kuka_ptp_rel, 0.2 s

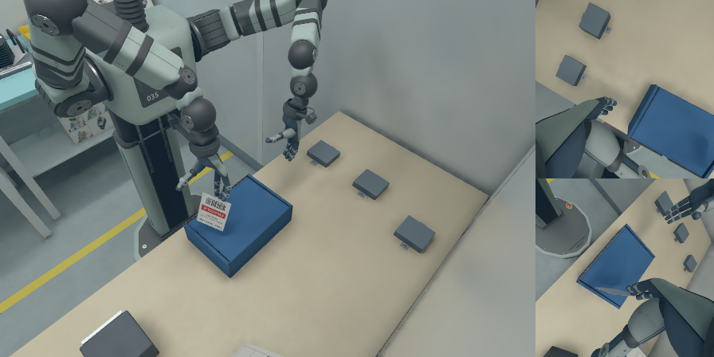R joints 150 0 37 116 31 -29 -67, 419 -108 1055, 5 -66 -75, 25 73 -63, 81, tips 13 -16 100, 18 94 102, 3 95 102, -11 96 99. L joints 120 50 60 117 60 -23 62, 420 148 1007, -10 -82 -57, -8 -56 82, 81, tips 13 31 89, 18 -110 90, 3 -111 91, -10 -111 88. Torso joints 775. Base. Camera 890 -357 1710, -46 46 -76, 69 72 2

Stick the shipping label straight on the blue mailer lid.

R: PTP_REL {A1 -0.02, A2 0.24, A3 -1.01, A4 0.37, A5 -3.68, A6 3.53, A7 -10.56}
R: GRIP(80.3)
